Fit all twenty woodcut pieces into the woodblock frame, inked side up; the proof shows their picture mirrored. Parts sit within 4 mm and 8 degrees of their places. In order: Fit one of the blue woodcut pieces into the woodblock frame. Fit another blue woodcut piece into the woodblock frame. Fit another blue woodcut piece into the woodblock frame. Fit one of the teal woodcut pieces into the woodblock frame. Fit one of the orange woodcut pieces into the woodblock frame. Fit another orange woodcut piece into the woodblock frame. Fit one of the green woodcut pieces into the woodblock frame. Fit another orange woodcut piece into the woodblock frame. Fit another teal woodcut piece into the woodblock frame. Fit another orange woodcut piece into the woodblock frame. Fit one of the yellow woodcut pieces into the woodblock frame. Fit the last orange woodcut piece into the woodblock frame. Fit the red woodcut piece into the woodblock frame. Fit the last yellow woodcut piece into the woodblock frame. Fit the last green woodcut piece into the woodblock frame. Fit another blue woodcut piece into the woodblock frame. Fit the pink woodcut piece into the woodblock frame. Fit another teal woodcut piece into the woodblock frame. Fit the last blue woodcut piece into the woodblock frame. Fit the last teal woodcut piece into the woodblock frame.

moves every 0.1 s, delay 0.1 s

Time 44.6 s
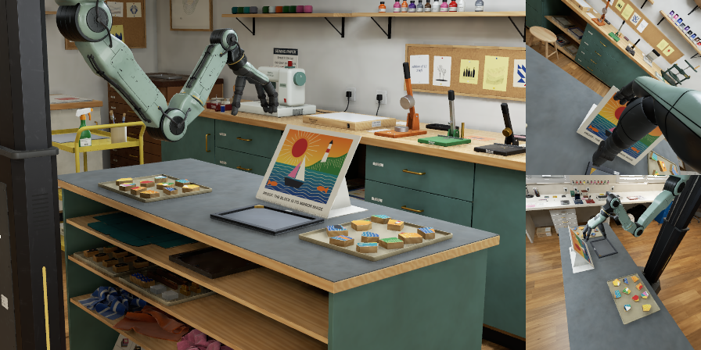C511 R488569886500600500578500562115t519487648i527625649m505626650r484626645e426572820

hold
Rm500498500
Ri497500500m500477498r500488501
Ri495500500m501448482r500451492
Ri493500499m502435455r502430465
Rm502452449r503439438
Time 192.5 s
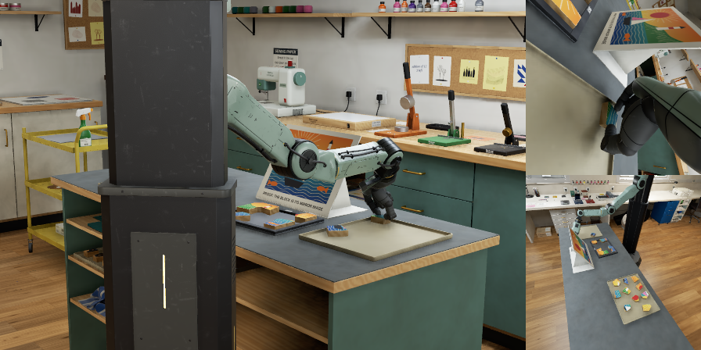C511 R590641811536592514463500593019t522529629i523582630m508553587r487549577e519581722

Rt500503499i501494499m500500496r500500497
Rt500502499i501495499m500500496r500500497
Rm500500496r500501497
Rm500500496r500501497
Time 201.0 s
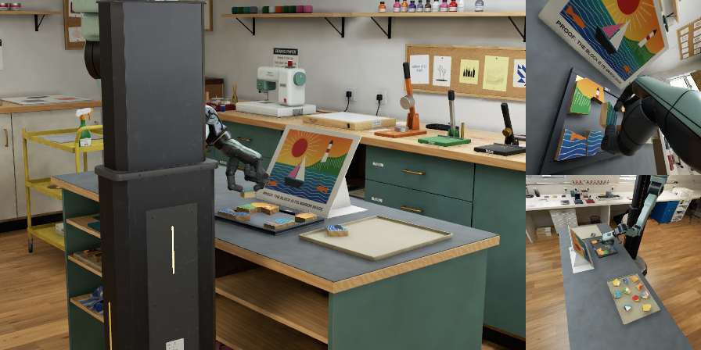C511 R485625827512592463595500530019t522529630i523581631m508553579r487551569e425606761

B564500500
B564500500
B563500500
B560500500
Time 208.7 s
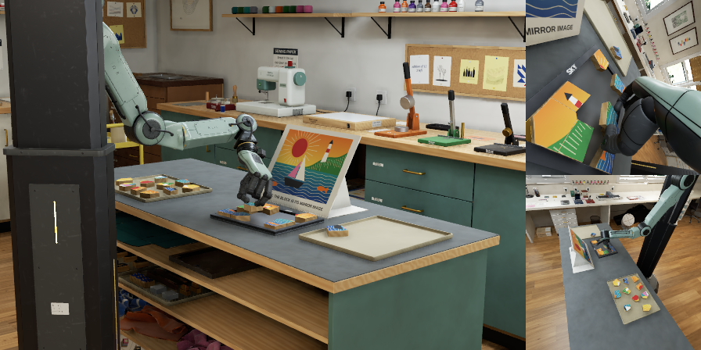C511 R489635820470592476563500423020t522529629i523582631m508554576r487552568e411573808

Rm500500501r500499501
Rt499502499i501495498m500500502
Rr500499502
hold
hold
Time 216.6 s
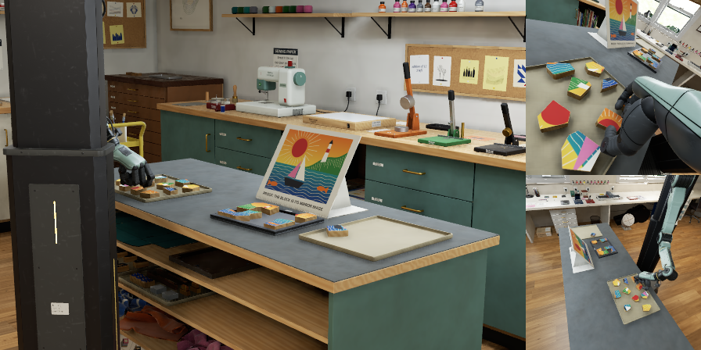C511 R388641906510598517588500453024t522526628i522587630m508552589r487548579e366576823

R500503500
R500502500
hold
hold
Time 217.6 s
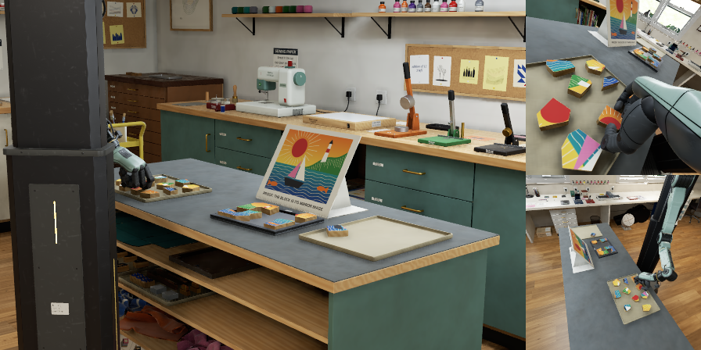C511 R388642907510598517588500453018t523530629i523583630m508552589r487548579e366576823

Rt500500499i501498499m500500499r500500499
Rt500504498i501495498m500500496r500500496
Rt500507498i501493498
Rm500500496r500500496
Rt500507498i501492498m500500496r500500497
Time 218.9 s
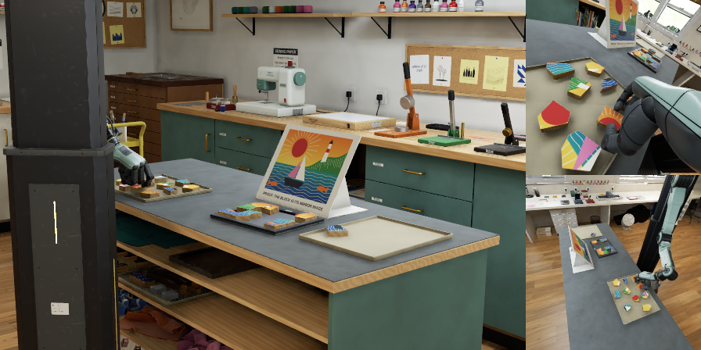C511 R388639906509598517588500453018t523530629i523582631m508552578r487550569e366576823

R504486497500499500500
R513484492500496500500
R524482485500493500500
R537483476500490500500
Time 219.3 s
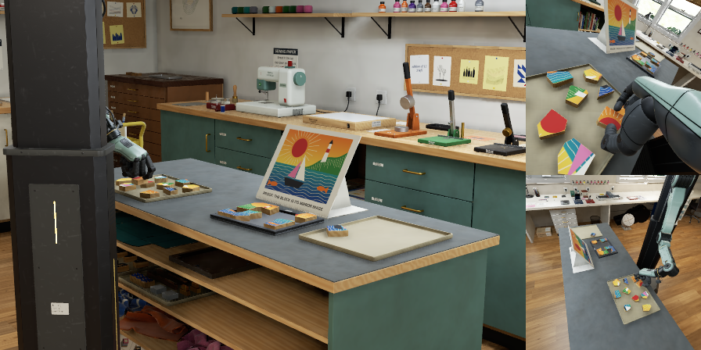C511 R391632905509598518589500455019t523530629i523582631m508553576r487551567e368578819

R547484469500487500500
R552484466500486500500
R553485465500485500500
R552490467500486499500
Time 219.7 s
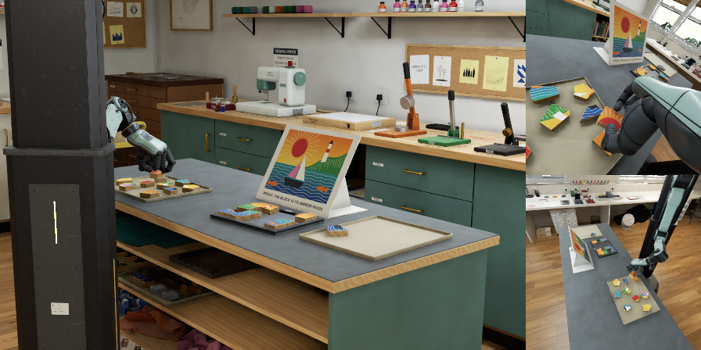C511 R410624893504598519596501472019t523530629i523582631m508553576r487551567e373583802

R549494468500487498500
R546497470500487498500
R543500472501488499500
R541502473501489499500
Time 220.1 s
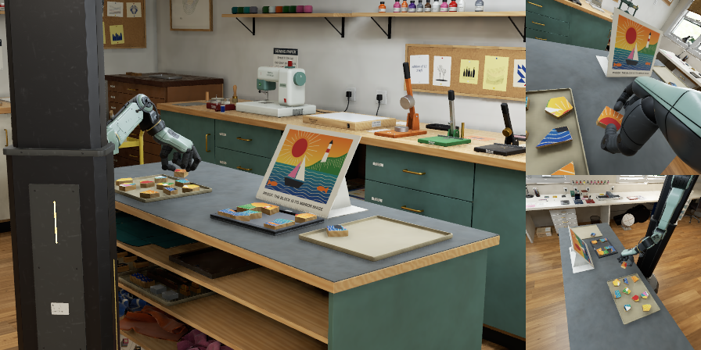C511 R431621879500598519600501494019t523530629i523582631m508553576r487551567e374585787

R540503474500489499500
R540504474500489499500
R540504474500490499500
R539504474500490498500
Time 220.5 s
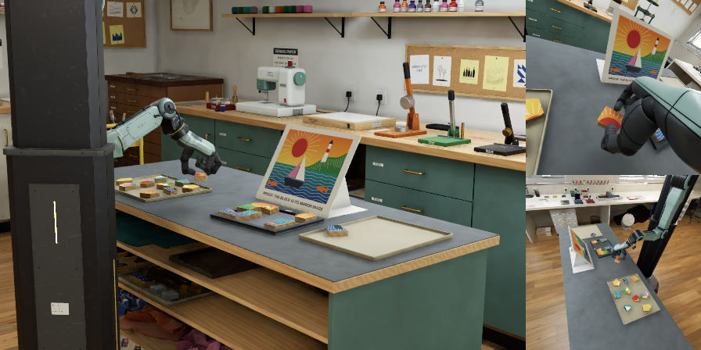C511 R449622868496598519599502511019t523530629i523582631m508553576r487551567e372585782

R539503475501489498500
R540503474501489499500
R542502472500489499500
R544502471500488499500
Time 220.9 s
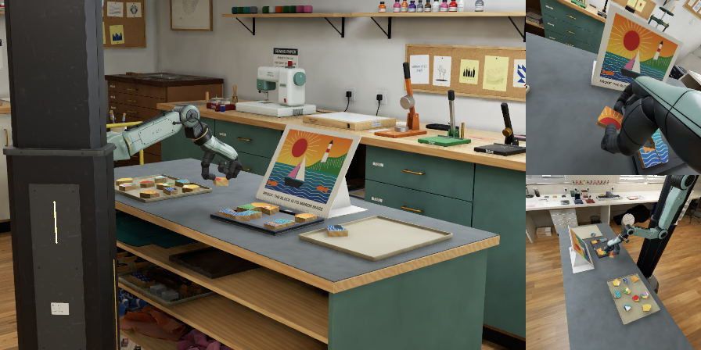C511 R466623856494598519596501528019t523530629i523582631m508553576r487551567e374585784

R547503469500487499500
R550503467500486499500
R552504465500486500500
R553506464500486500500
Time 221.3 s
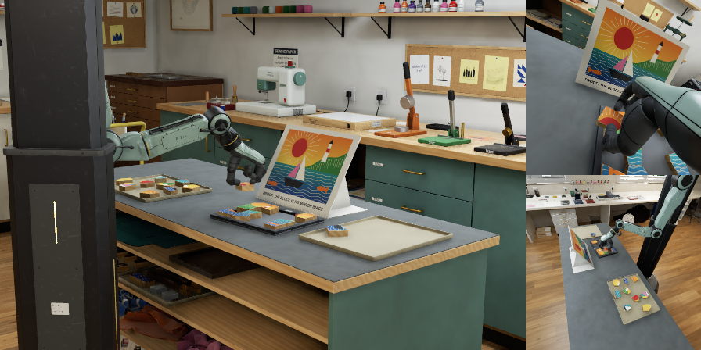C511 R487625843490598518588500547019t523530629i523582631m508553576r487551567e388583788

R550508466500486499500
R544508470500487499500
R540509473499489499500
R534512477499491499500
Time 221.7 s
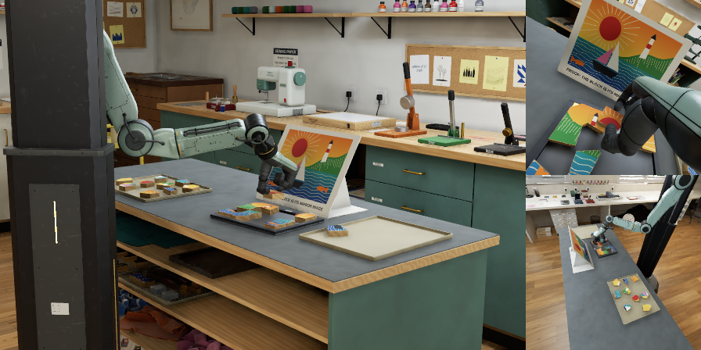C511 R509628829486598516576500565019t523530629i523582631m508553576r487551567e411577787

R527515481500492499500
R517514488500495499500
R509510494
R502505498499500499500
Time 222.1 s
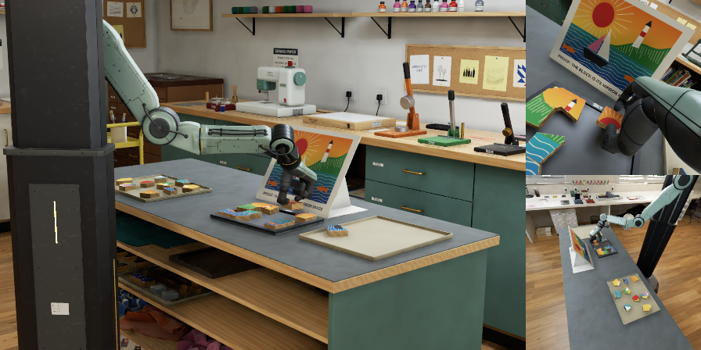C511 R521634820485598515568500574019t523530629i523582631m508553576r487551567e428568784

hold
hold
hold
hold
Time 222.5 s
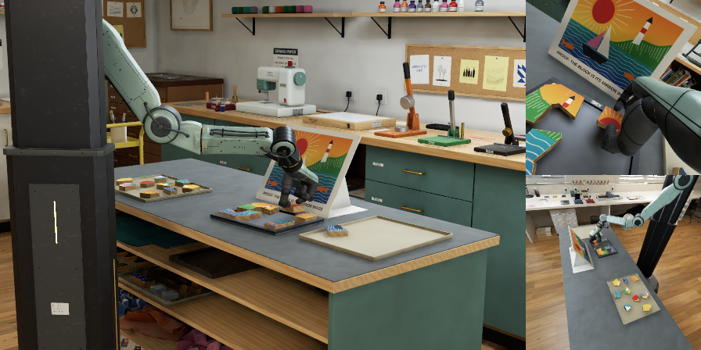C511 R522635820485598514567500574019t523530629i523582631m508553576r487551567e428568784

hold
hold
R500500501
R501502501501500499500
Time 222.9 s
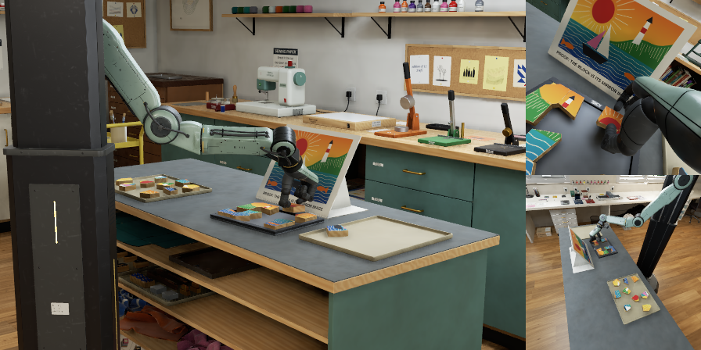C511 R522636820485598514568500574019t523530629i523582631m508553576r487551567e428568784

R501503501
R500504500
R500504500501500500500
R500504500
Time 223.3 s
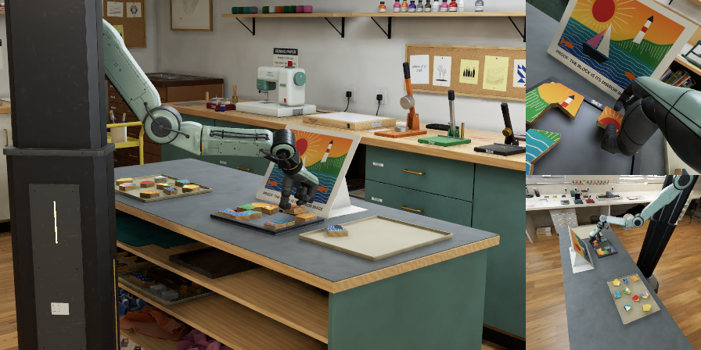C511 R522637820486598515568498574019t523530629i523582631m508553576r487551567e428568784

R500504500
R500504500
R500505500
R500504500
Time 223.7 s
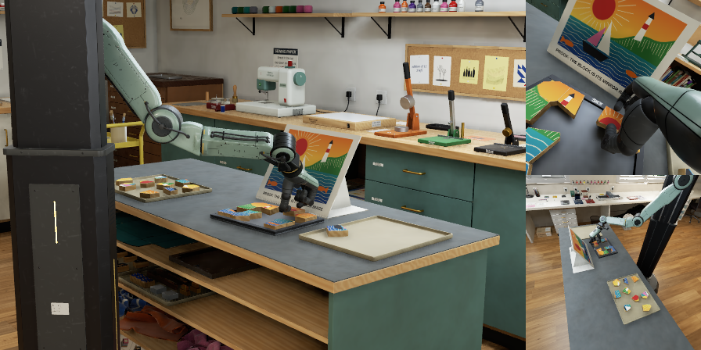C511 R522639820486598515568498574019t523530629i523582631m508553576r487551567e429568784

R500503500
R502502500
R503503499
R504503499
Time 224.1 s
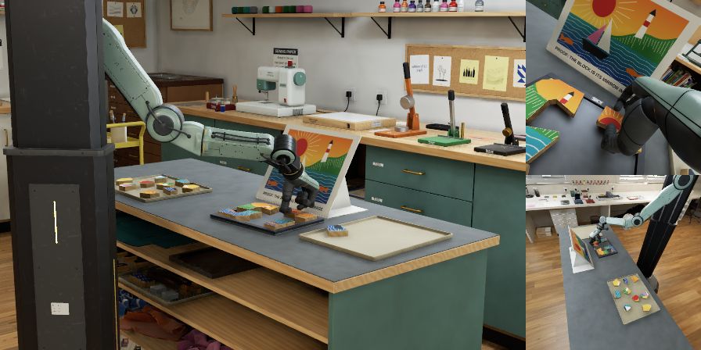C511 R523641820486598515567498574019t523530629i523582631m508553576r487551567e430567784

R503502500
R501501500
R500500500
hold
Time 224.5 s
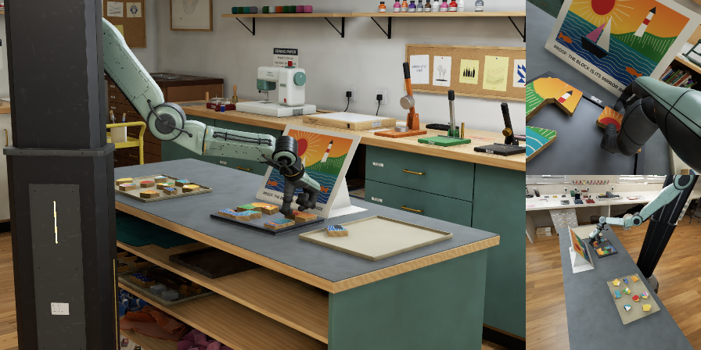C511 R523641820486598515567498574019t523530629i523582631m508553576r487551567e431566784

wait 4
R501500500t500504499i501495498
Rt500501500i500499500
Rt500499500i500501500
hold
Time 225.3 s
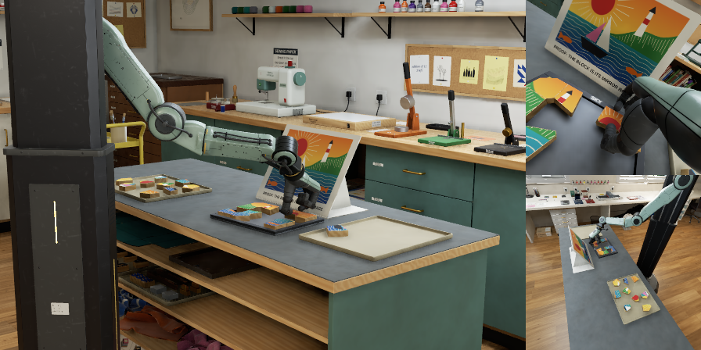C511 R523641820486598515568498574019t523530629i523582631m508553576r487551567e431566784

Rt500498500i500502500
Ri500502500
Rt499497500i499504500m500499503r500499503
Rm500499507r500499506
Rm500501508r500499508
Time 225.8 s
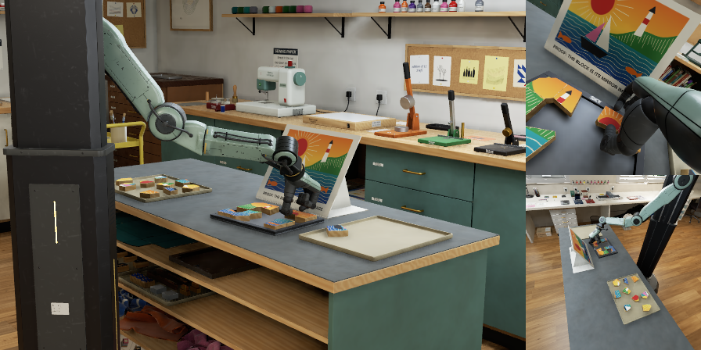C511 R524641820486598515568498574022t523527629i523585631m508553576r487551568e431566784

Rm500500507r500499507
R500499500m500500507r500499506
R500495500t500501500r500499504
R500491500
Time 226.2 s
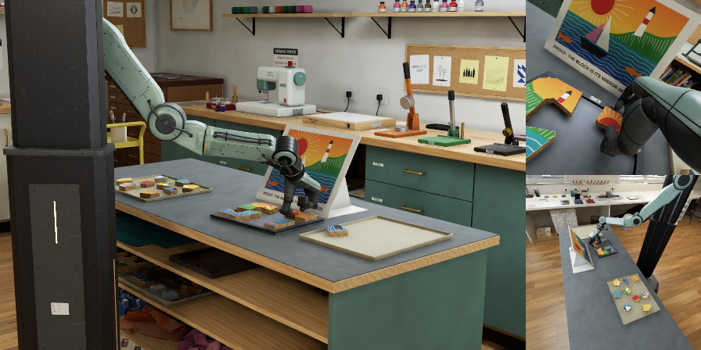C511 R524641820486598515568498574025t522526629i522587631m508553586r487549577e431566784

R499490500m500500502
R499491500m500500501r500500501
R500495500
hold
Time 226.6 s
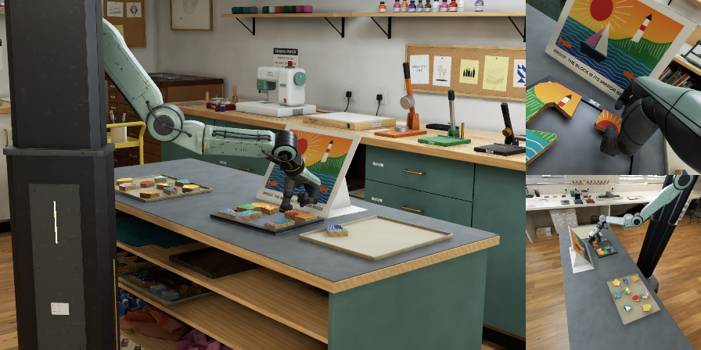C511 R524637820486598515568498574024t522526629i522587631m508552590r487548579e430567784

R500500500
hold
R498497501t500497500i500502500
R495490504500499500500
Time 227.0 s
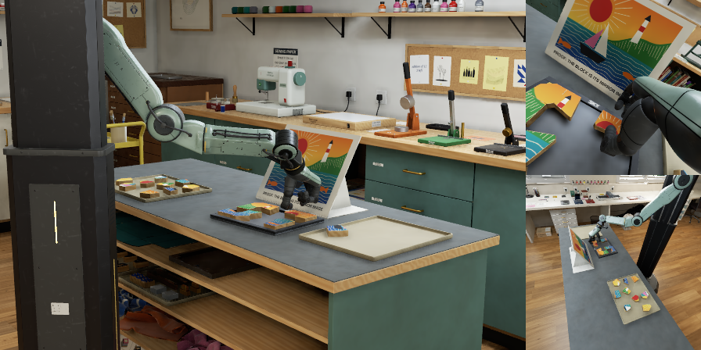C511 R524637820486598515568498574024t522526629i522587631m508552590r487549580e430567784

R489484509499498500500
R481484517499496499500
R472488524499493499500
R462492532499491500500
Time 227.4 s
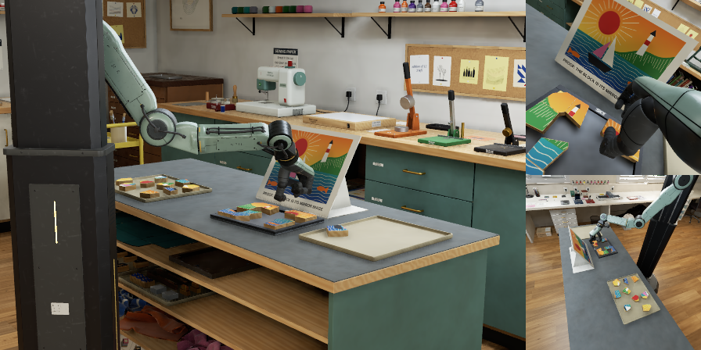C511 R517631825487598514564498577028t522524629i522589631m508552590r487549580e425570785

R456495538499490500500
R453498541500489499500
R452500541500489499500
R452501540499489499500
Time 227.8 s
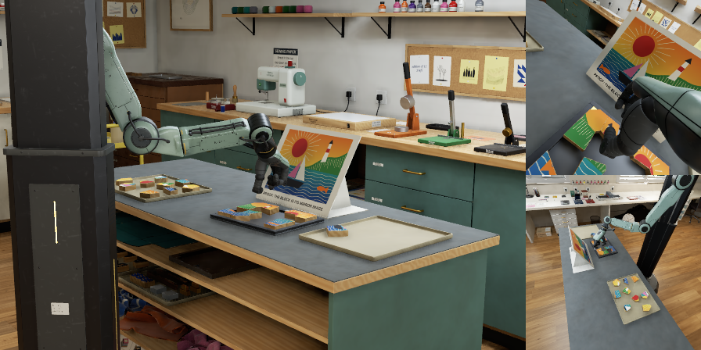C511 R498629842487599510552498586028t522524629i522589631m508552590r487549580e412577790

R453501540499489499500
R453500540500489500500
R453500540500489500500
R453500540500489499500
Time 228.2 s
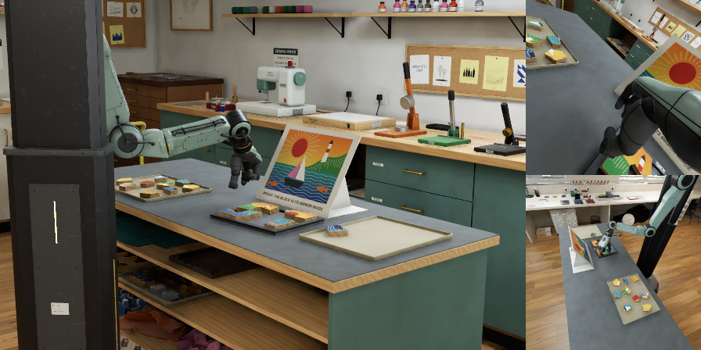C511 R477629859488599506537499593028t522524629i522589631m508552590r487549580e399581793

R453500540500489499500
R453500540500490499500
R454500540500490499500
R453500540501489499500
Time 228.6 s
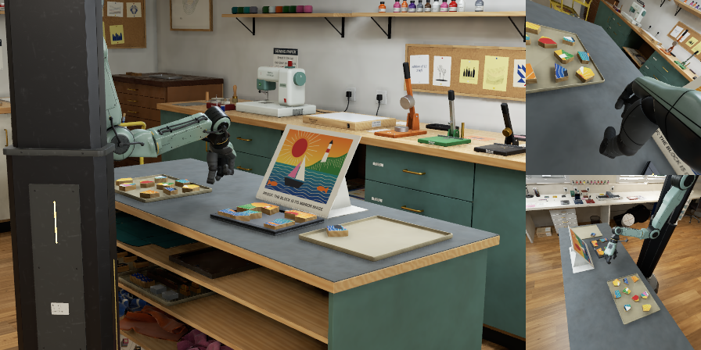C511 R456629876490599502521500598028t522524629i522589631m508552590r487549580e391582795

R453500540501489499500
R453500540501489499500
R454500540501489499500
R454500540500490499500
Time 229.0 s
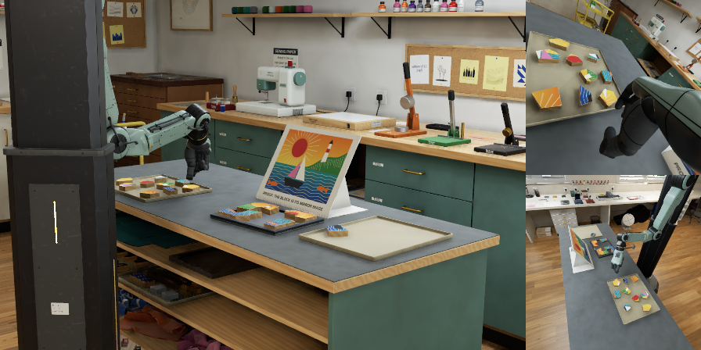C511 R435629893492600501505500600028t522524629i522589631m508552590r487549580e387583798

R454499540500490499500
R453499540501489499500
R453500540501489499500
R453500540501489499500
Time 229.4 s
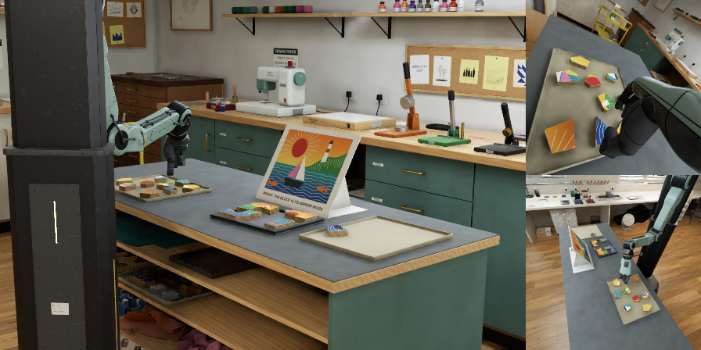C511 R414629910495600499488501599028t522524629i522589631m508552590r487549580e385581805

R453499541502490499500
R453500541501490499500
R453501540501489499500
R453503540502489499500
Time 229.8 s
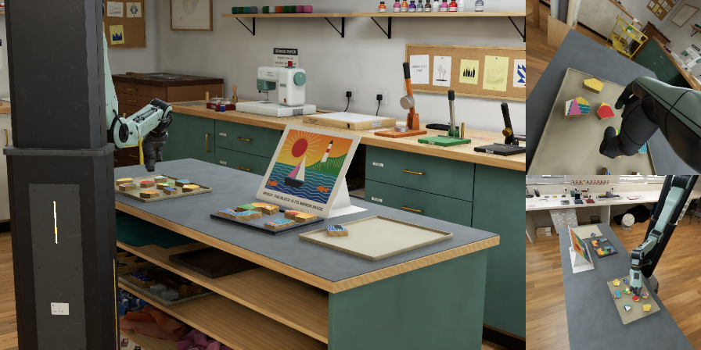C511 R393629927497600498473501596028t522524629i522589631m508552590r487549580e383578817

R456507538502490499500
R463512532501492499500
R472515525501494499500
R482514517502496500500
